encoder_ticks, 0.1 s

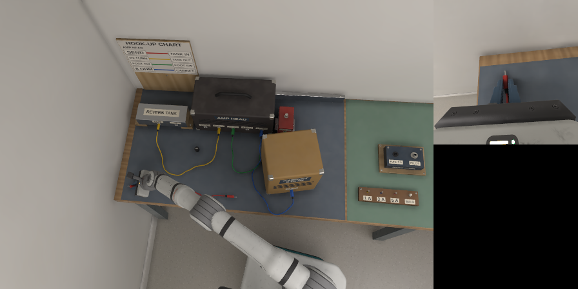R joints -68 81 52 64 21 94, 296 794 16, -9 65 -75, 99 14 0, 11. Torso joints 597. Base. Camera 40 177 1609, 31 18 -93, 26 -96 -10
1269,2973,2638,2781,2289,3118,11,597,0,0,2048

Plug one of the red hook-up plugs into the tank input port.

1269,2967,2641,2775,2292,3125,0,596,0,0,2048
